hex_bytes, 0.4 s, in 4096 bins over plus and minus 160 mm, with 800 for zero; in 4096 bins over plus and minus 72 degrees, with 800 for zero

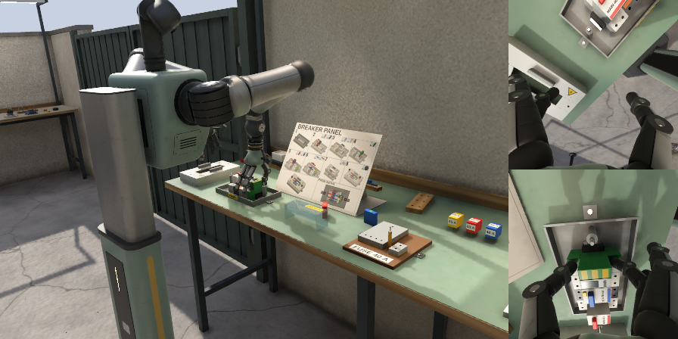R -23 543 1559, -3 100 0, -77 -2 -64, 51, tips 0 -34 144, 23 84 142, 0 35 146, -23 84 142. L -229 446 1699, 0 100 1, -26 1 -96, 104, tips 0 61 145, 23 -99 133, 0 -60 146, -23 -102 129. Base. Camera 603, -2 29 96, 100 6 0

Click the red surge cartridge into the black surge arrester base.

7FB8027C88008008008958008008008008817948007F48018008877988008008008008008002C6800800800800800800800800800800800800800800800
